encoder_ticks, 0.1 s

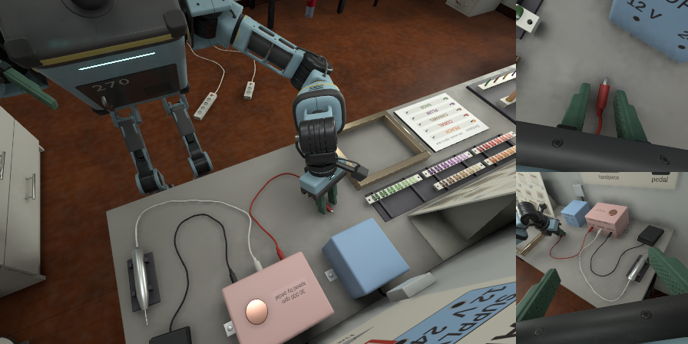R joints 104 46 -23 142 -103 89 43, 432 -144 313, 67 58 -46, 64 -77 -3, 110. L joints 91 48 -49 94 -130 91 51, 635 357 17, 39 13 -91, 30 -95 -1, 30. Torso joints 293. Base. Camera 808 72 595, -48 24 -84, 41 91 2
3235,2573,1789,3666,875,3062,2539,110,3089,2591,1486,3122,564,3082,2624,30,293,0,0,2048

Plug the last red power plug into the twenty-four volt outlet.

3235,2573,1789,3666,875,3061,2539,110,3090,2592,1486,3123,565,3084,2625,0,293,0,0,2048
